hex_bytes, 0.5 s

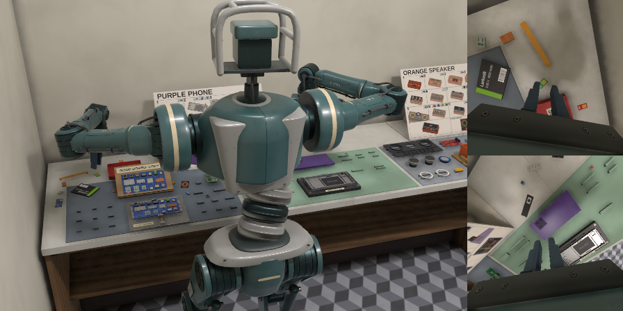R 264 793 1671, -1 100 1, 97 1 -24, 15. L -497 909 1595, -16 99 5, 27 0 96, 22. Base. Camera 953, 0 48 88, 100 -1 0

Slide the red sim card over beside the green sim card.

800800800800800800DD77919B974A7747E2B95CCC800800800
